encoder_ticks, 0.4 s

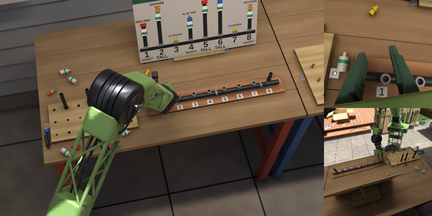R joints 3 46 106 103 27 21, 973 62 74, 53 42 -74, 79 -56 24, 37. Torso joints 641. Base. Camera 64 -457 1736, 44 24 -87, 46 -89 -1
2081,2577,3251,3217,2357,2290,37,641,0,0,2048

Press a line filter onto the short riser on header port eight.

2042,2576,3341,3446,2400,2296,37,641,0,0,2048
